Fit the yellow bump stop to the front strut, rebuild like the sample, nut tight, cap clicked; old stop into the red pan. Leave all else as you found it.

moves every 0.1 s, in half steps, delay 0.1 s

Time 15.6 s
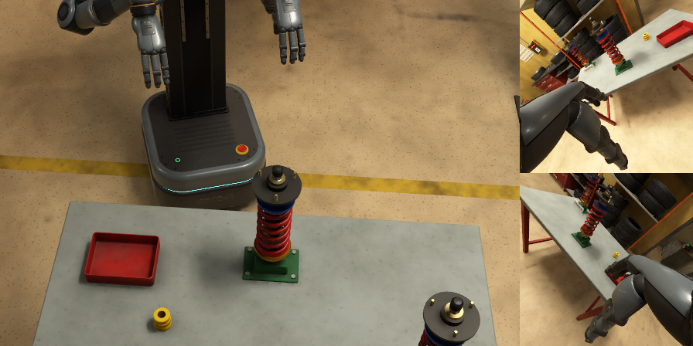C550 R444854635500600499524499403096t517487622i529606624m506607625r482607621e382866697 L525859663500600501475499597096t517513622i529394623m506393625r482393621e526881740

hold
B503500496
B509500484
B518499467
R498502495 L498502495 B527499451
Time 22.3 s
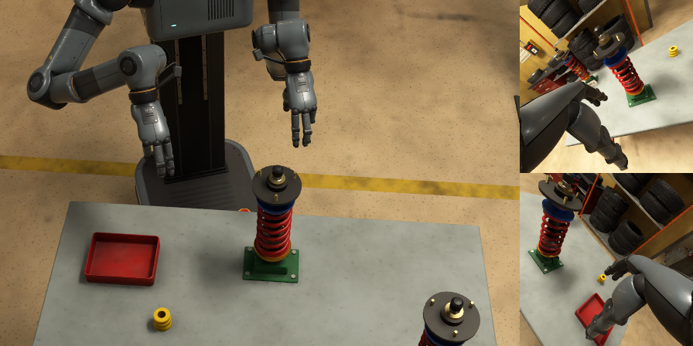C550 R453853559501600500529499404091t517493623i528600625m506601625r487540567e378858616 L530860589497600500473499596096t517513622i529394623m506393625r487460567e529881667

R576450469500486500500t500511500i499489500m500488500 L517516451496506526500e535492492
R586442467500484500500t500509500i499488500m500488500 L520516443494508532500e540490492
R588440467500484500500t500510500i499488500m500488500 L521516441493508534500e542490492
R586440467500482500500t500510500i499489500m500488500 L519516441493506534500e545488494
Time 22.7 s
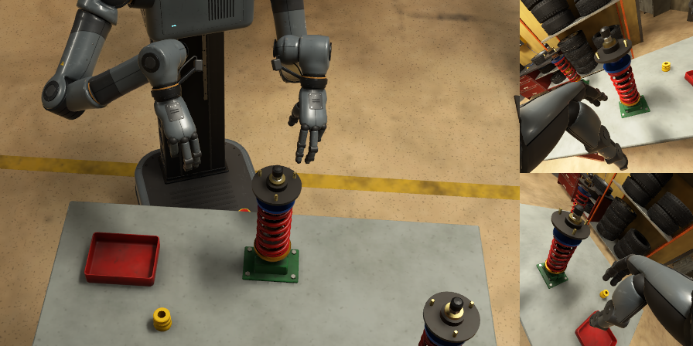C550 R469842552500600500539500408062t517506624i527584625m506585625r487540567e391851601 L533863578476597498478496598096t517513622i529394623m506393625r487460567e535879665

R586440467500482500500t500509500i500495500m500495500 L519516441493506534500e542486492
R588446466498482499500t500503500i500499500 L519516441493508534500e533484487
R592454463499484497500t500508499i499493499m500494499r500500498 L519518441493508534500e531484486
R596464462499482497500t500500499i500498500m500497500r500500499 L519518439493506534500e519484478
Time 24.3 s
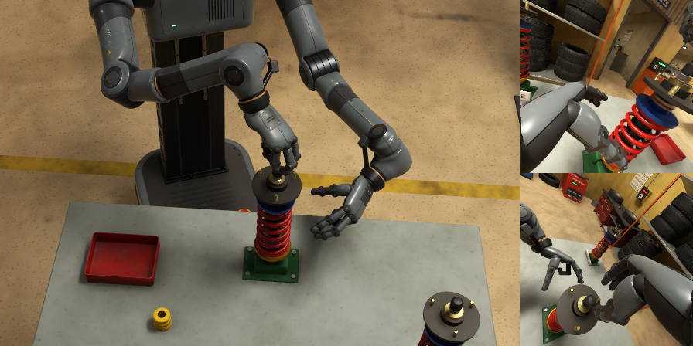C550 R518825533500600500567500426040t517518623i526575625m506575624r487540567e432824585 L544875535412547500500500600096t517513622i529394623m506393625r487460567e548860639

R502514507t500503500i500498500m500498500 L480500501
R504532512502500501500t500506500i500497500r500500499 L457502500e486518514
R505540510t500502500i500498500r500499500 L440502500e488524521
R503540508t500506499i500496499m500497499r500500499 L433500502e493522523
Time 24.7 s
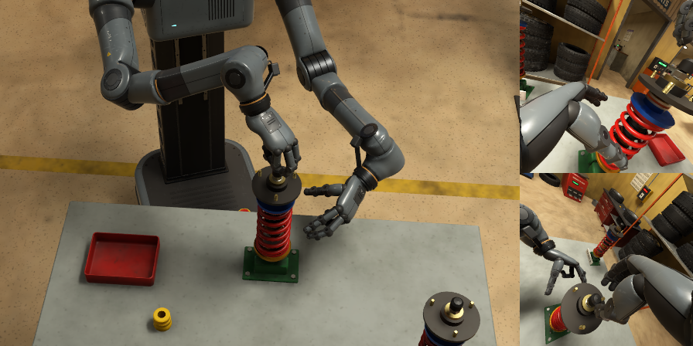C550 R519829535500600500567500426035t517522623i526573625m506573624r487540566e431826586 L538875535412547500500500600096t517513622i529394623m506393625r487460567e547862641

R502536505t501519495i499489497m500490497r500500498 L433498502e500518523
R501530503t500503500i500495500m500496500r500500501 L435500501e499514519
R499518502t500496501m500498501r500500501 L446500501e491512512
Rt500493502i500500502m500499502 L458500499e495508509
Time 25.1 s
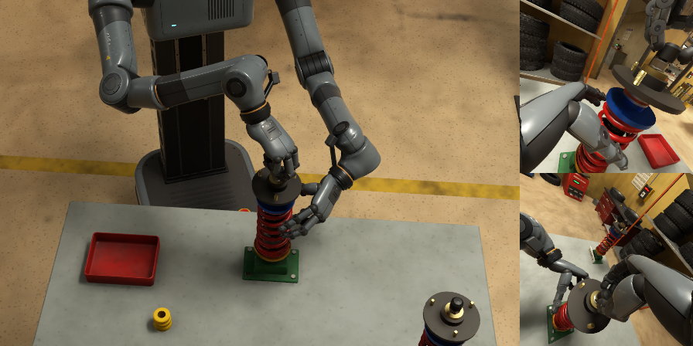C550 R519837536500600500567500426023t517528623i525566624m506568624r487540567e430831587 L522875535412547500500500600096t517513622i529394623m506393625r487460567e545866646

R501502498i500497500m500497501 L477500500e500504504
Ri500495500m500496500 Le501502503
Ri499494500m500495500
Rt500499500m500495500 Lr500499499
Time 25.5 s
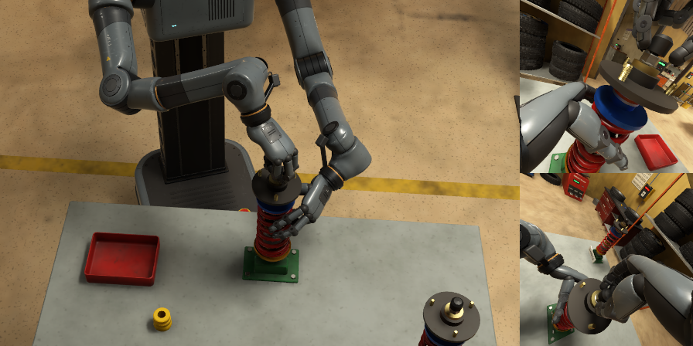C550 R519837535500600501567500426023t517524624i525563625m506564624r487540567e430831587 L520875535412547500500500600096t517513622i529394623m506393625r487460567e545867647

Rt500503500i500498500m500499500
Rt501520495i499491496m500493496r500500498
Rt503535487i499483493m500485492r500500497
Rt505540480i498479490m500481489r500500497
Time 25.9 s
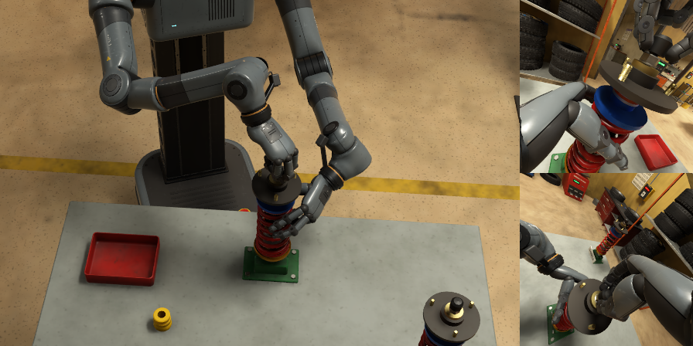C550 R520837535500600501567501426014t517530623i525560624m506561624r487540565e430831587 L520875535412547500500500600096t517513622i529394623m506393625r487459566e545867647

Rt505538481m500481490r500500497
Ri498478490m500480490r500500497 L498500499r500501501
Rr500500497
Rt505538481r500500497
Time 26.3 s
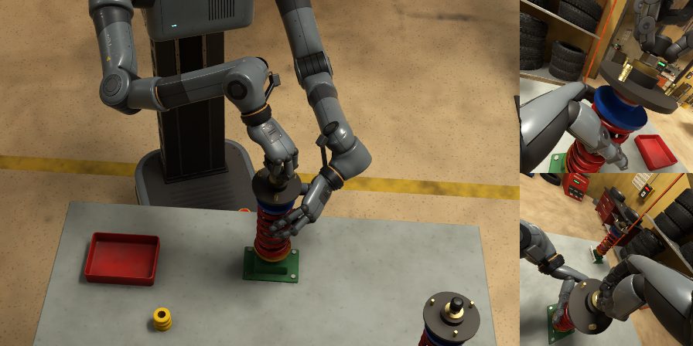C550 R520837536500600500567500426013t517531622i525560624m506561624r487540562e430831587 L520875535412547500500500600096t517513622i529394623m506393625r487460567e545867646

hold
Rt505538480i498478490m500479489r500501497
hold
hold
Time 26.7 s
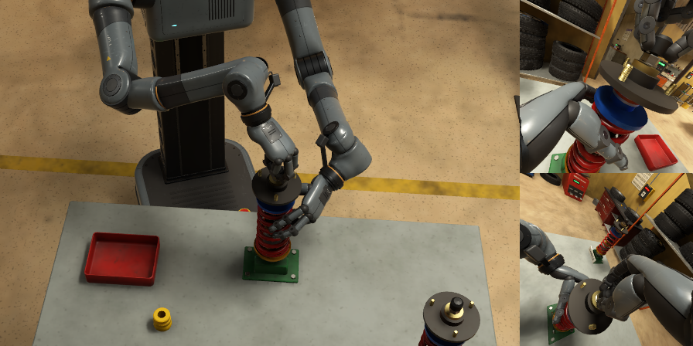C550 R520837536500600500567500426013t517531622i525560624m506561624r487541558e430831587 L520875535412547500500500600096t517513622i529394623m506393625r487460567e545867646

R498488499r500501499
R498480499
R498472499
R497462501498500499500
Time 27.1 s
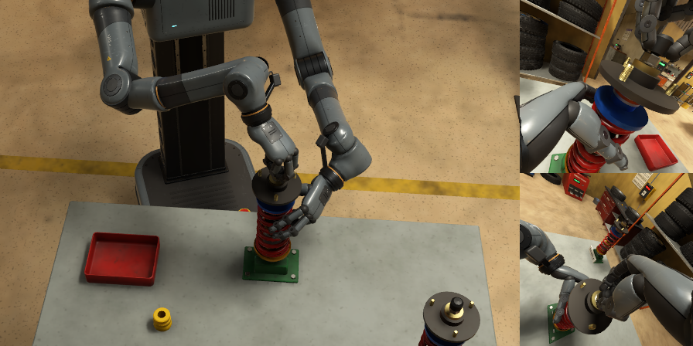C550 R520836535500600501567501426012t517531622i525559624m506561624r487542557e430831587 L520875535412547500500500600096t517513622i529394623m506393625r487460567e545867646

R497474501
R500480500
R500488500 Lr500499500
hold
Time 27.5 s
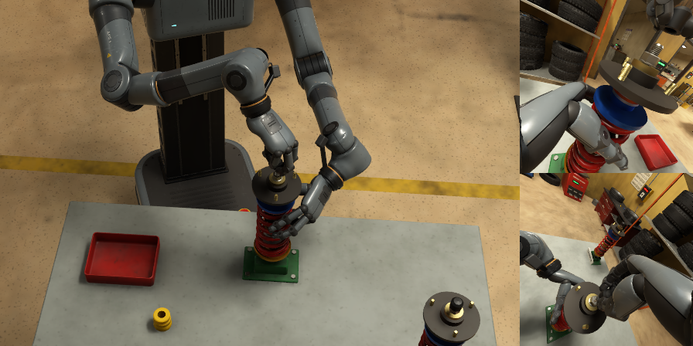C550 R519830535500600500567500426012t517531622i525559624m506561624r487542557e431827586 L519875535412547500500500600096t517513622i529394623m506393625r487460567e545867646

hold
hold
R493484506500502500500t504534484i498480492m500481491r500501500
R481472516500504500500t504531486i499482493m500483492
R459484534500506500500t503529488i499483493m500484492
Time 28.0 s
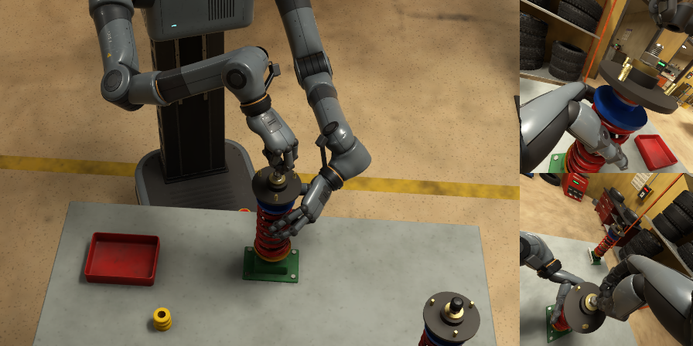C550 R519829536500600500567501426012t517531622i525559624m506561624r486542557e431827586 L519875535412547500500500600096t517513622i529394623m506393625r487459567e545867646

R438510549500508500500t503528489i499484493m500484492 Lr500501500
R430538552500510500500t503527490i499484494m500485493
R433560551500510500500t503526490i499485494
R441578546502510501500i499486495m500486493
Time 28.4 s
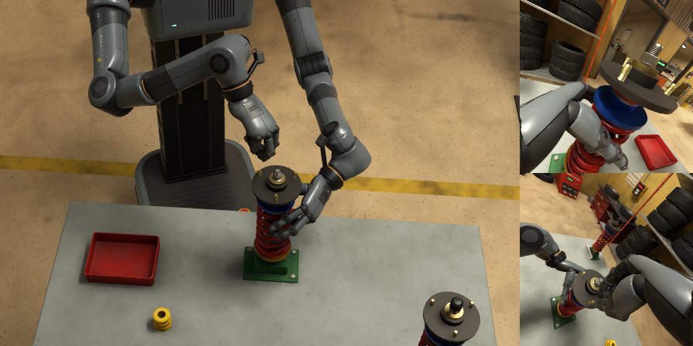C550 R507830545500600500562500422013t516530623i525559624m506561624r486543557e422835587 L519875535412547500500500600096t517513622i529394623m506393625r487460567e545867646

R450588541501510503500t504526490
R457594535501510503500
R463596529502510501500
R469600524502510501500e449546543
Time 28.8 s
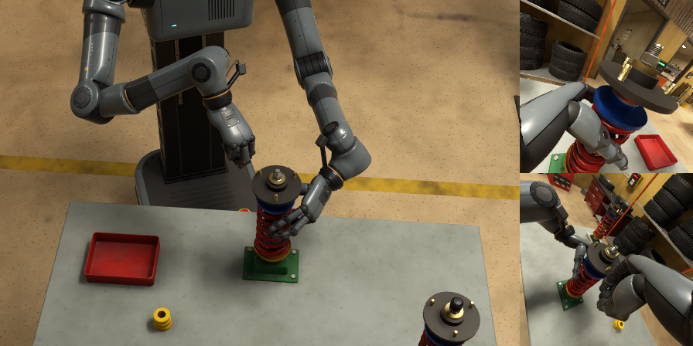C550 R495851554500600500556500417013t516531623i525559625m506561624r486543557e406852597 L519875535412547500500500600096t517513622i529394623m506393625r487460567e545867646

R474602522500510500500t503525491e454540542 Lr500499500
R478602517500510500500
R481604516500510500500
R484606513500510500500
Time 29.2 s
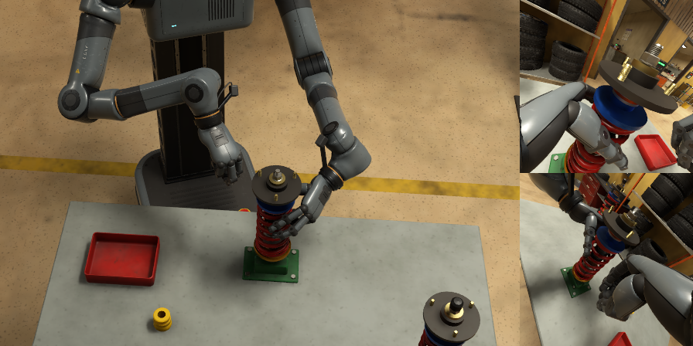C550 R490873558500600500549500413013t516530623i525559625m506561624r486543557e397861607 L519875535412547500500500600096t517513622i529394623m506393625r487459567e545867646

R487606510500510500500
R488606508500510500500
R491606507500510500500
R493606506500510500500e497520531 Lr500501500
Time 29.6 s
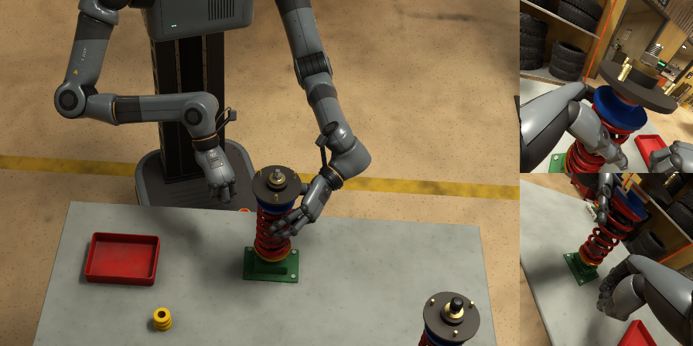C550 R487896560500600500542500409013t516530623i525559625m506561624r486543557e394867616 L519875535412547500500500600096t517513622i529394623m506393625r487459567e545867646

R496604505500510500500e501518526
R497596503500508500500e505518526
R497584503500506500500e508516523
R497562501e507510516
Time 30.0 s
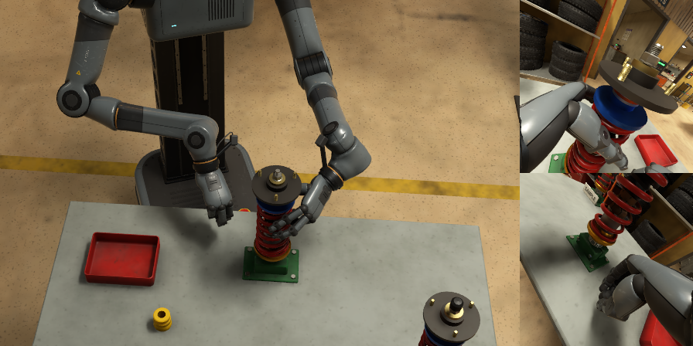C550 R487915561500600501537501407013t516530623i525559625m506561624r486543557e394870620 L519875535412547500500500600096t517513622i529394623m506393625r487460566e545867646

R500544500e505508508
R500532500e504506506
R499526502t503519494i499490496m500490496e502504505 Lr500500501
R499514502t501507499i500497499m500497499
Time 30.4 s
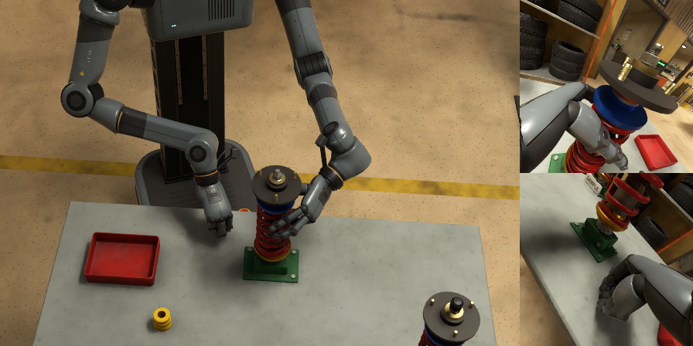C550 R486926561499600501535501407013t516530623i525559625m506561624r486543557e396872622 L519875535412547500500500600096t517513622i529394623m506393625r487460566e545867646

Rt500499500i500501500m500501500
Ri500502500
Rt500499499i500502500m500502499
Rt500498500i500503501m500502500 Lr500499500
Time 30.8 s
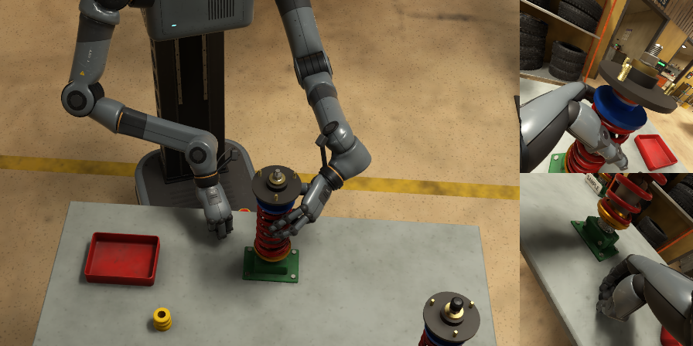C550 R487928561500600500536500407017t516528623i525560624m506563624r486543557e396872623 L519875535412547500500500600096t517513622i529394623m506393625r487460567e545867646

Rt501495500i501509500m500506500r500499501
Rt501491500i502516500m500509500r500499505
Rt501490500i502518500m500508500r500497507
Rt501491501i501514501r500498507
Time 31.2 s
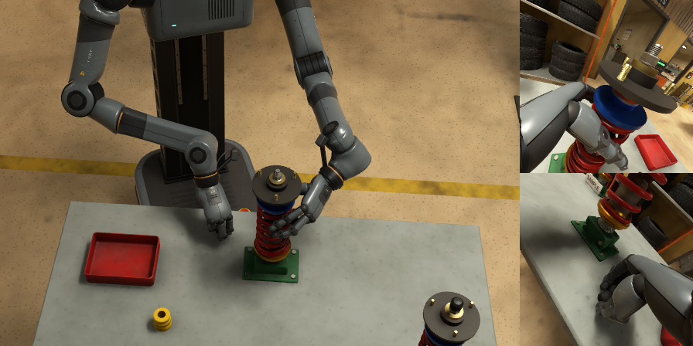C550 R487928561500600500536500407027t516524623i525566624m506569624r487542558e396872623 L519875535412547500500500600096t517513622i529394623m506393625r487459567e545867646

Rt501494501i501510501m500502501r500499505
Rt500500501i500504501r500500503 Lr500501500
Rt500505500i500500501
Rt500514498i500495500m500496499r500500499
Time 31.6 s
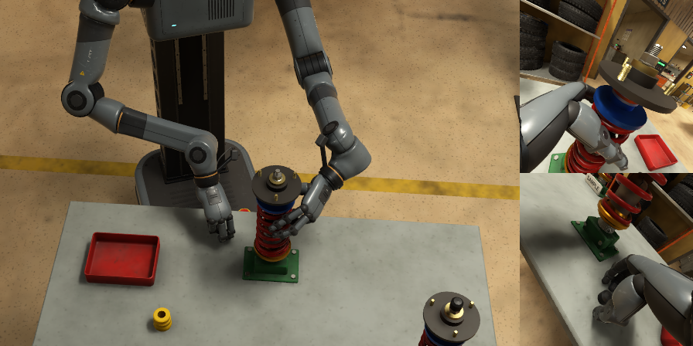C550 R487927561500600500536500407043t517516624i526578624m506573624r487540566e396872623 L519875535412547500500500600096t517513622i529394623m506393625r487459567e545867646

Rt501522496i499490499m500492498r500500497
R497504501t501521495i499489498m500491497
R497486501t499491501i500498500m500504501r500500502
R497462501t499484503m500506502
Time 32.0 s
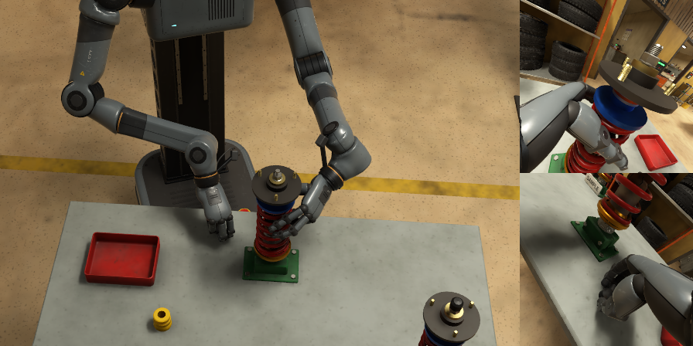C550 R487928561500600500535500407018t518534621i526570624m506568623r487540564e396872623 L519875535412547500500500600096t517513622i529394623m506393625r487460567e545867646

R501448498t499483502m500506501
R501468498t500494501m500502501
R500490500t500501500 Lr500499500
Rm500499500
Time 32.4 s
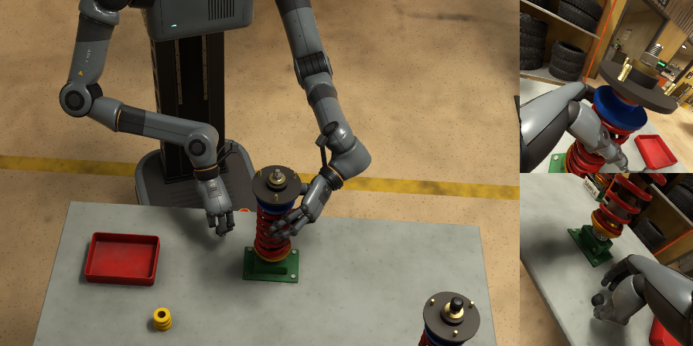C550 R487920561500600500535500406039t517518624i526573624m506574625r487540567e395871621 L519875535412547500500500600096t517513622i529394623m506393625r487460567e545867646

hold
R500490500
R501476498
R501466498
R501464498498500499500 Lr500500501
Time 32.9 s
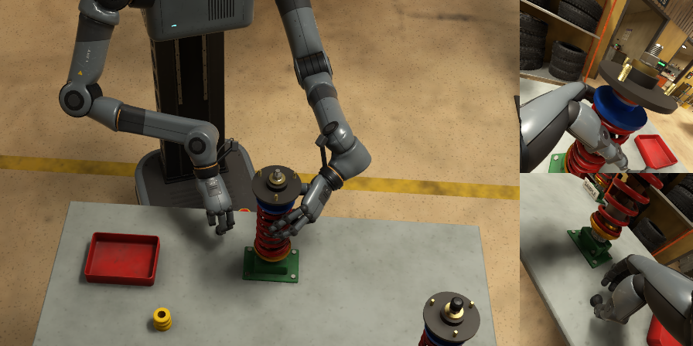C550 R487918561500600501536501407036t517521624i526573624m506573625r487540567e395871621 L519875535412547500500500600096t517513622i529394623m506393625r487459566e545867646

R503444499498498499500
R503416497500496500500
R504398495e504478467
R506394496500496500500e508476462 Lr500501500
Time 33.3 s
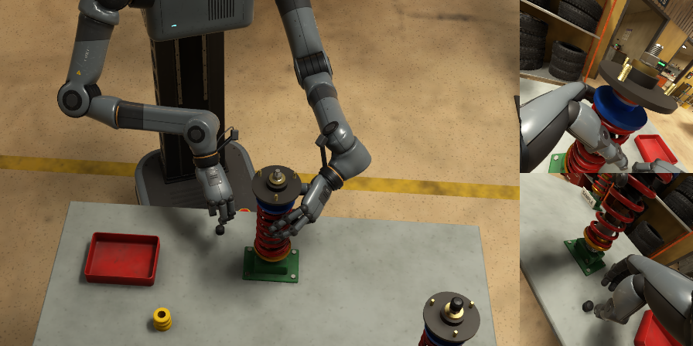C550 R487905560500600500537500407036t517521624i526573624m506573625r487540567e394869618 L519875535412547500500500600096t517513622i529394623m506393625r487459567e545867646

R509394493500496500500e517476462
R512394492e525476458
R515394489502496501500
R516396487
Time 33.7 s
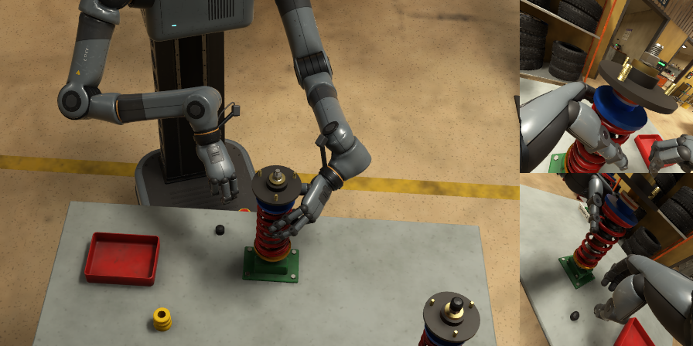C550 R489882559500600500539499408036t517521624i526573624m506573625r487540567e397864610 L519875535412547500500500600096t517513622i529394623m506393625r487460567e545867646

R519396484500496500500
R524398483500496500500
R528400479500496500500 Lr500499500
R534402474
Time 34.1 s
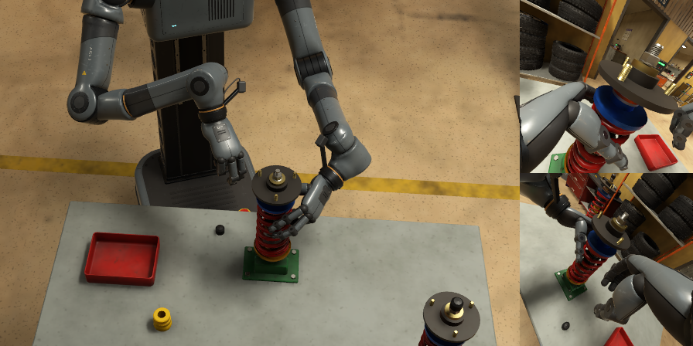C550 R494857555500600500542500409036t517521624i526573624m506573625r487540567e410854598 L519875535412547500500500600096t517513622i529394623m506393625r487460567e545867646

R538408468500498500500
R544412463500496500500
R553420458498496499500
R560430455498496499500
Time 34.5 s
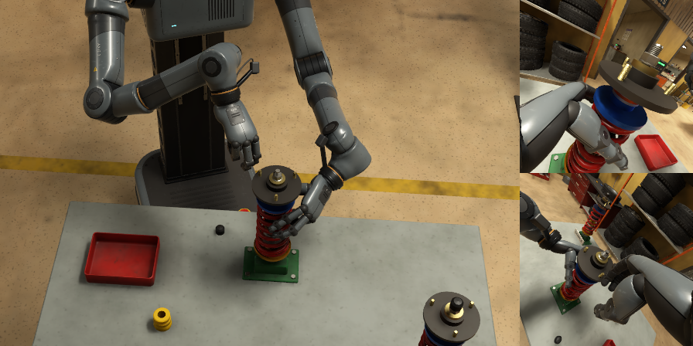C550 R501839549500600501544501410036t517521624i526573624m506573625r487540567e420844591 L519875535412547500500500600096t517513622i529394623m506393625r487459567e545867646

R564452450
R568476447498498499500t500501500m500498500
R553510458498498499500t500502500
R528540477t500510498i500496499m500495498r500500498
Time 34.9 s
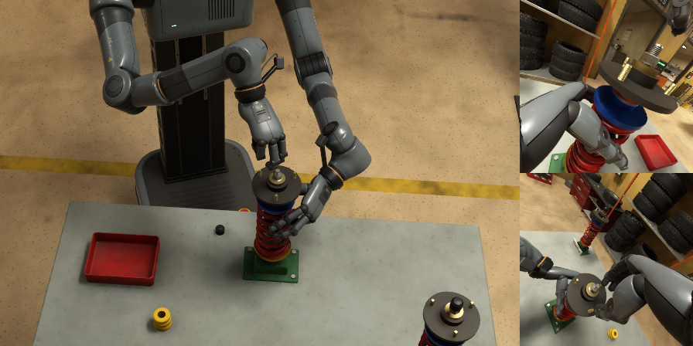C550 R515828539500600501546501411035t517521624i526573624m506573625r487540567e433830587 L519875535412547500500500600096t517513622i529394623m506393625r487459567e545867646

R511550489t500503500i500497500m500497500r500501500
R501544496t500503500i500496500m500496500r500500501e488520504
R500534500m500497501r500500501
R499530502t500499500i500501500m500499500
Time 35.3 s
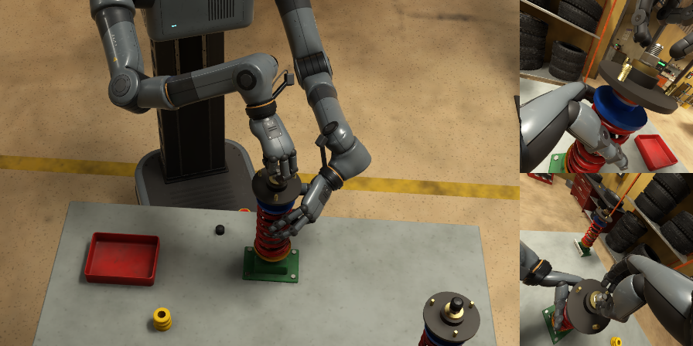C550 R519837535500600500546500411026t517526623i526569624m506568624r487541567e434832588 L519875535412547500500500600096t517513622i529394623m506393625r487459567e545867646

R499518502500498500500t501510498i500496499m500495498r500500498 Lr500501500
Rt500501500i500498500m500499500r500500499
R498504499t500505499m500497499
Rt501511497i500496499m500493498r500500498
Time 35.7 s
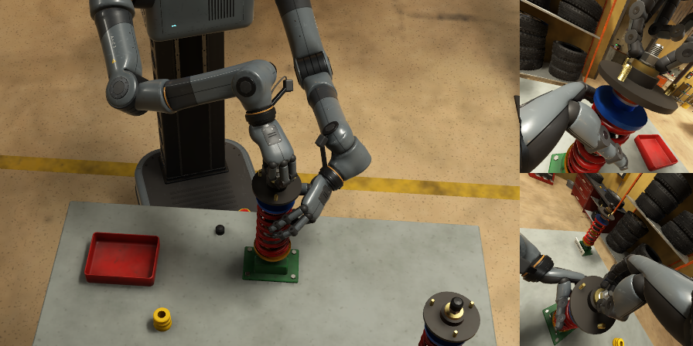C550 R519841535500600500547500412019t517530623i525566624m506566624r487540566e433834589 L519875535412547500500500600096t517513622i529394623m506393625r487460567e545867646

Rt502517495i499493498m500490497r500500497
R497500501t502521493i499492498m500488496
R498496499t502522492i500493498m500488495r500500497
R498494499t504531486i499487496m500482492r500500497
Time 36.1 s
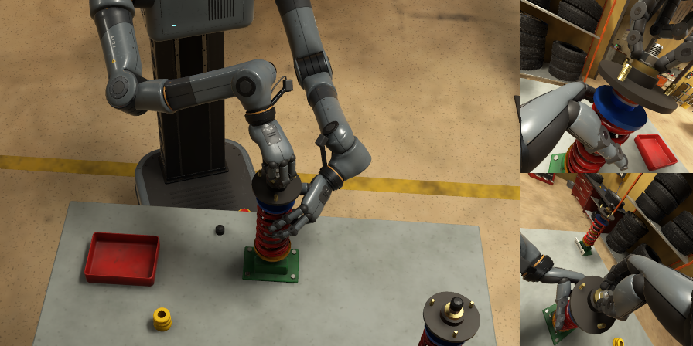C550 R519841536500600500547500412017t517531623i525564623m506566625r487540563e433834589 L519875535412547500500500600096t517513622i529394623m506393625r487460566e545867646

Rt503527488i499490496m500484493
Rt504531486i499488496m500482492r500500497 Lr500499501
Rt505535482i499486494m500480490
Rt506537481i499484494m500479490r500501498
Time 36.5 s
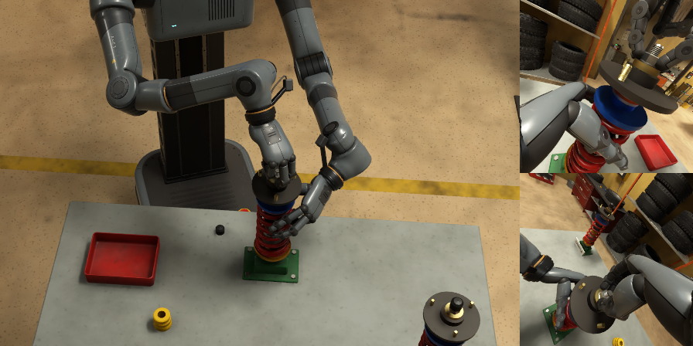C550 R519840535500600500547500412017t517532623i525563623m506566625r487540560e433834589 L519875535412547500500500600096t517513622i529394623m506393625r487460567e545867646

Rr500501498
Lr500500499
Rr500501499
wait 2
R498496499500492500500
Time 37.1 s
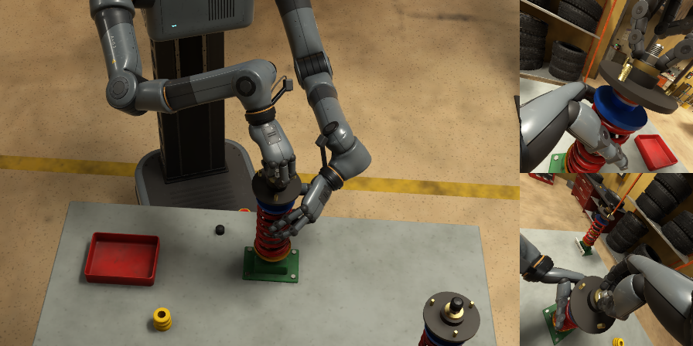C550 R519840535500600500547500412016t517532623i525563623m506566625r487542557e433834589 L520875535412547500500500600096t517513622i529394623m506393625r487459566e545867646

R498496499500478500500
R497496501500462500500
R497496501500448500500
R498496499500440500500
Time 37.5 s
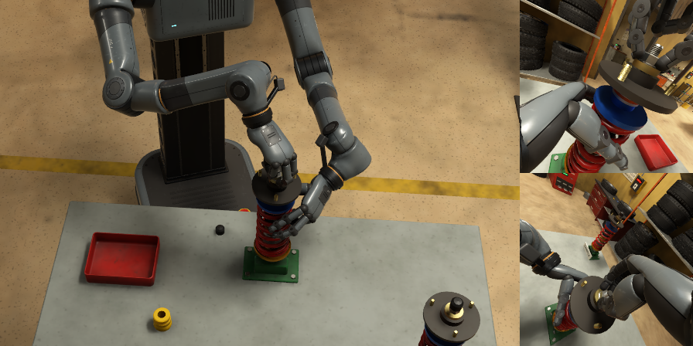C550 R519840536500600500568500427016t517532623i525563623m506566625r487542557e430834588 L519875535412547500500500600096t517513622i529394623m506393625r487459566e545867646

R498496499503438499500
R498496499503436499500
R498496499500436500500 Lr500500501
R497498497500438500500t503538479i499485494m500473487r500501500
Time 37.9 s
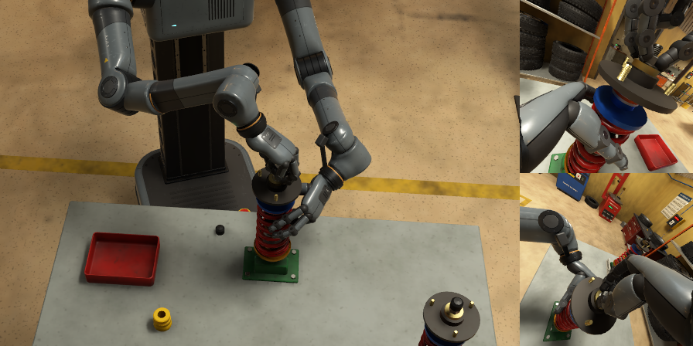C550 R519840536500600500592500460008t521537621i524556621m506566625r487542557e429833587 L519875535412547500500500600096t517513622i529394623m506393625r487459566e545867646

R495498490500440500500t500533482i499493498m500471486
R495498490501448498500t500531483i499491497 Lr500501500
R495502485500460500500t500526485m500481490
R495502485500476500500t499512494i500495498m500492497
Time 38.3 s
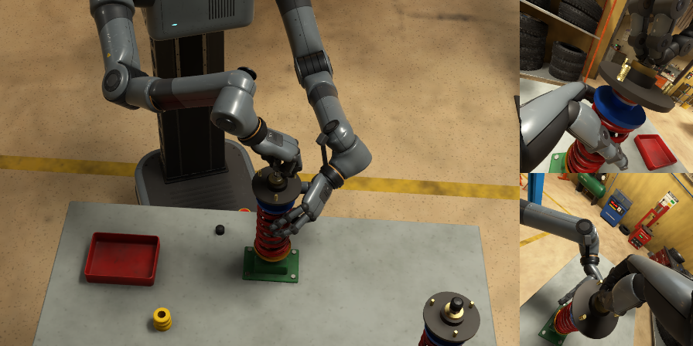C550 R520839537500600500600500503000t524546619i524555622m506557623r486543557e433826586 L520875535412547499500501600096t517513622i529394623m506393625r487460567e545867646

R491502486t499498500i500498499m500503501
Rt498497500i500498498m500505500 L497502497
R490502487t498496500i500498498m500505500
Rt497496501i500498499m500504500
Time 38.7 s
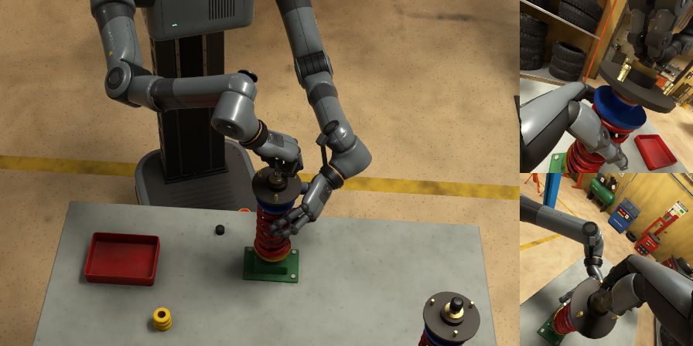C550 R519839537500600500600500507000t526544619i525557621m506562623r486543557e433825586 L520875535412547499500500600096t517513622i529394623m506393625r487460567e545867646

R498506493t497495501i500501499m500504500 L499502497r500499500
Rt494482503i501512502m500510500r500498504
Rt490475505i501513503m500510501r500497506
Rt489473504i501511503m500506501r500498507
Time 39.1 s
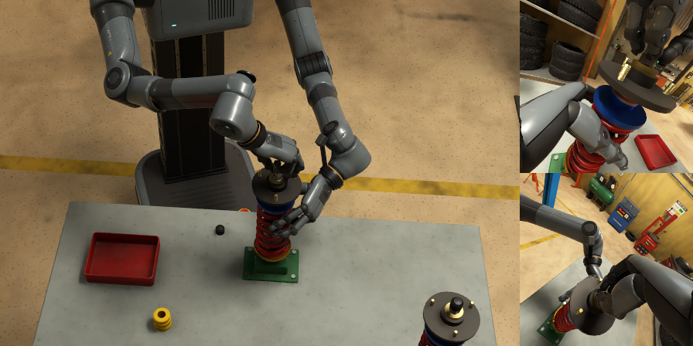C550 R519839536500600500600500507016t523534620i525564622m506570624r487542559e433825586 L519875535412547500500500600096t517513622i529394623m506393625r487460566e545867646

Rt493485501r500499505 Lr500500501
Rt499499500i500503500r500500504
Rt502505500i500502500 L501498503
R502498501500510500500t502501500i500505500m500504500
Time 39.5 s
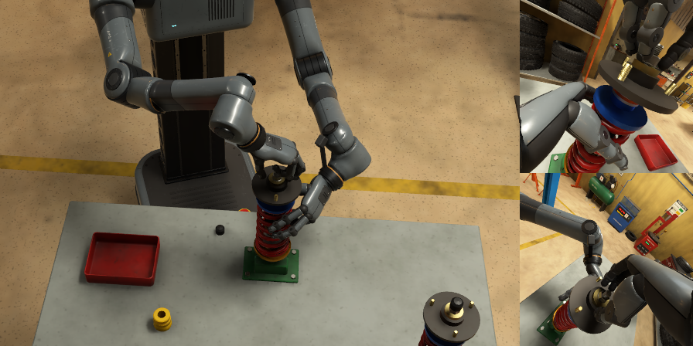C550 R519840535500600500600500507038t516518623i526572624m506573625r487540566e433825586 L519875535412547500500500600096t517513622i529394623m506393625r487460567e545867646

R503500499500524500500
R503500497500540500500
R501500496500550500500 L498500499
R503500497500554500500i500501500
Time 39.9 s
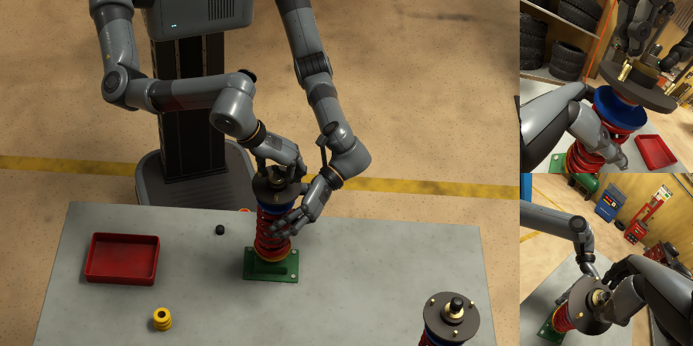C550 R520840535500600500599500485043t517517623i526576624m506577625r487540566e432827586 L520875535412547500500500600096t517513622i529394623m506393625r487460567e545867646

R503502497500556500500
R505500498500548500500
R503500499500538500500
R503500499500524500500
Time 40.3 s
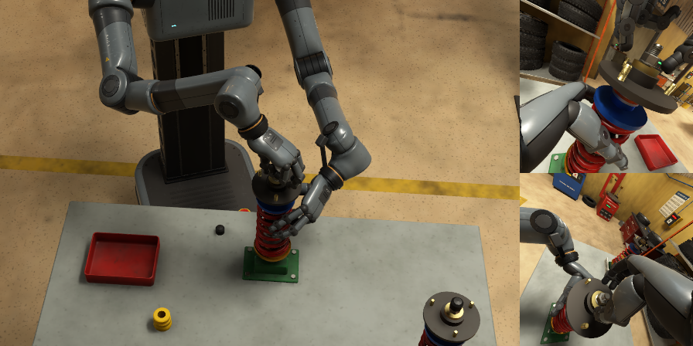C550 R520840534501600500585500447044t517517623i526577624m506577625r487540566e430832587 L520875535412547500500500600096t517513622i529394623m506393625r487460567e545867646

hold
hold
R497498501499512502500t500501500i500499500m500499500
R495498502499524502500t500505500i500496500m500495500
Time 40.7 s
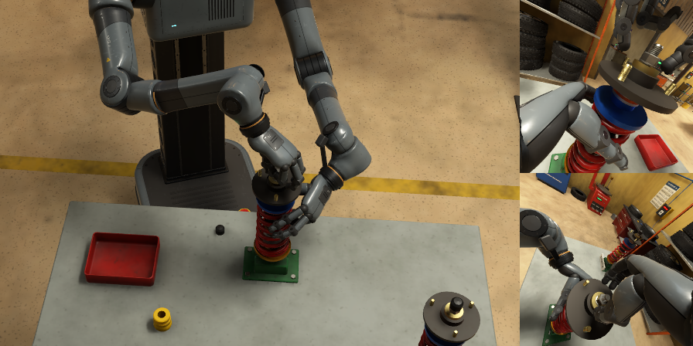C550 R520840534500600500582500442044t517517623i526577624m506577625r487540566e430832587 L519875535412547500500500600096t517513622i529394623m506393625r487460567e545867646

R494500504500532500500i500496500
R492500503500536500500i500496500m500496500
R492500503500538500500t500503500i500499500 Lr500501499
R493500502500536500500t501512498i500494499m500494498r500500498
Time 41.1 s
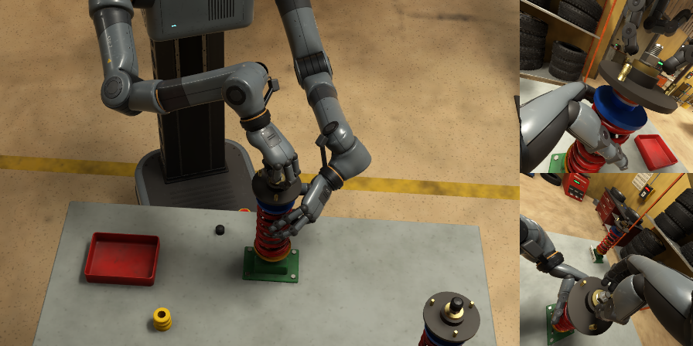C550 R519840535500600500565500424035t517521623i526572624m506572625r487540566e430833588 L519875535412547500500500600096t517513622i529394623m506393625r487460567e545867646

R493500502499534502500t500503500i500496500m500495500r500500501
R495500502499528502500t500502501r500500501e504496500
R499498504500516500500t500500501i500497501m500497501 Lr500499501
Rt500503500i500496500m500495500
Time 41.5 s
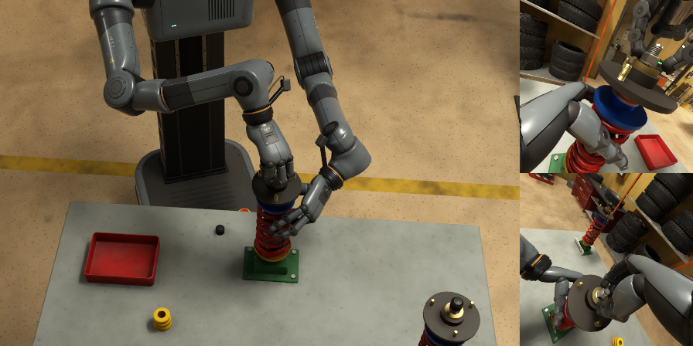C550 R518840535500600500546500411025t517526623i525568624m506567625r487540567e432834588 L519875535412547500500500600096t517513622i529394623m506393625r487460566e545867646

R500500500t500504500i500495500m500495500
Rt500504500i500495500m500495500
Rt500503500i500501500m500495500
Rt500504500i500501500m500495500
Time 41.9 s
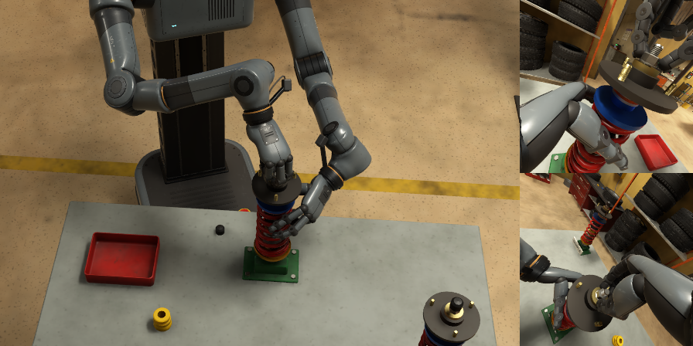C550 R518840535500600500545500411015t517531623i525565625m506560625r487540567e432833588 L520875535412547500500500600096t517513622i529394623m506393625r487459567e545867646

Rt500504500m500495500
Rt500499500m500495500
Rm500497500
Rt502518494i499490497m500493496r500500498
Rt503531488i499484495m500487492r500500497 Lr500501500
